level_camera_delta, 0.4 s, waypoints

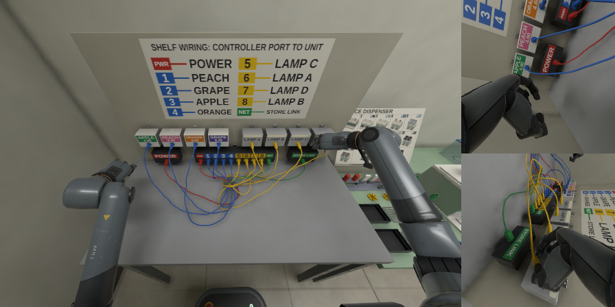R 406 456 525, 15 64 75, -99 8 13, 2, tips 16 31 109, 25 55 109, 6 45 63, -14 43 56. L -415 481 353, -53 81 27, -23 18 -96, 16, tips 17 -24 108, 26 -68 109, 6 -44 75, -13 -40 66. Base. Camera 622, 0 70 71, 100 0 0

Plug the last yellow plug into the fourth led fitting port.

R498489488500500500511t501492500i501512500m500499504r500498504 L501500501t500501500i500501500m500500500r500500500 B500500500
